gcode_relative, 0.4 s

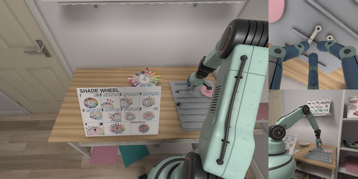R 443 -383 63, 17 -13 -98, 25 96 -8, 16, tips 0 -16 147, 14 8 146, -14 8 147. Base. Camera 41 185 741, 59 -20 -78, -33 -95 0

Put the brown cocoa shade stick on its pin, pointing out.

G91 G1 X-0.7 Y-3.5 Z-10.0 A-0.2 B-0.2 C-0.2 S16.4
